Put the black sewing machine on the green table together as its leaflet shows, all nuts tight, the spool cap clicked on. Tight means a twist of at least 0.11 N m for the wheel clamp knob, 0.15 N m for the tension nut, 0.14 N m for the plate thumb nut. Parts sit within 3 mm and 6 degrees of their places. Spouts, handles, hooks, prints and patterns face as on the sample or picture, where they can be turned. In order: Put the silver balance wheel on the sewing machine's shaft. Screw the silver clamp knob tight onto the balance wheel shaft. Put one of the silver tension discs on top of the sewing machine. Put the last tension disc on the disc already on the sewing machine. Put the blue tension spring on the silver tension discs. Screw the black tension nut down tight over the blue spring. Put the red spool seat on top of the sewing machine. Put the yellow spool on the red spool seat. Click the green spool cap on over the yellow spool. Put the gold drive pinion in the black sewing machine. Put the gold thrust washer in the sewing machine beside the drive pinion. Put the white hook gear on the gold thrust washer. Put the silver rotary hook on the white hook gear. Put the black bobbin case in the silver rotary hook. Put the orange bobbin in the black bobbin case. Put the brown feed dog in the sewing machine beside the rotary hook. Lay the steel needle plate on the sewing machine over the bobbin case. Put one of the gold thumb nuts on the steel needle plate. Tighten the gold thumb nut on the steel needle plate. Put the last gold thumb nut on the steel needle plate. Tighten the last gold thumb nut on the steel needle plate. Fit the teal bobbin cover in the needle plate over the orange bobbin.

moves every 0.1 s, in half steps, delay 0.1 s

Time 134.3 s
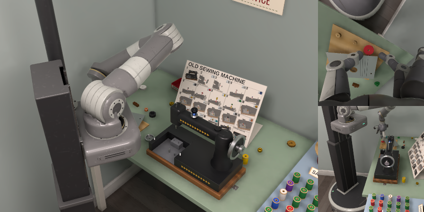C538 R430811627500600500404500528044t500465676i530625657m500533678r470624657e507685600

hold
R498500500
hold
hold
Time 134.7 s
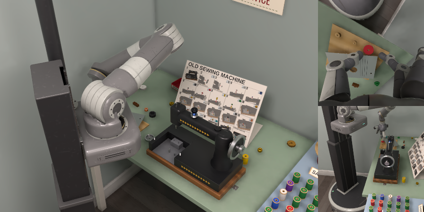C538 R430811627500600500404500528044t500465676i530625657m500533678r470624657e507685600

hold
R507510495
R511520492
R509526493
R504528499
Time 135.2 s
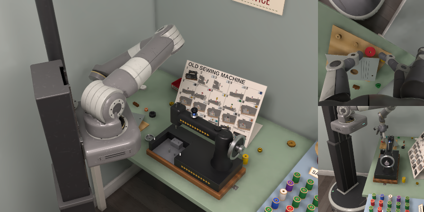C538 R432814626500600500404500528044t500465676i530625657m500533678r470624657e508687600

R500524500e495522505
R498516500e500520502
hold
hold
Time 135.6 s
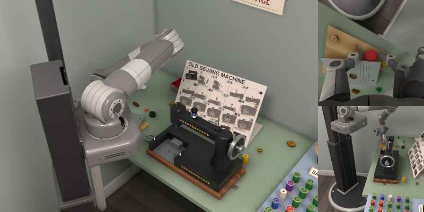C538 R432819626500600500404500528044t500465676i530625657m500533678r470624657e508691600

R500500500
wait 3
Rt500504500m500496500
hold
Rt500504500m500496500
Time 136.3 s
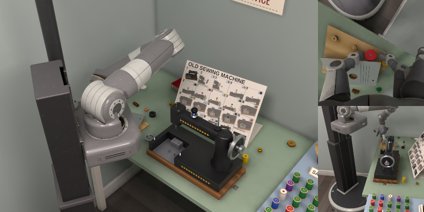C538 R432819626500600500404500528040t500467676i530625657m500531678r470624657e508691600

Rt500504500m500496500
Rt500504500m500496500
Rt500504500m500496500
Rt500501500m500498500
Rt500503499i500495504m500493498r500496504
Rt500506498i500493506m500490497r500493506
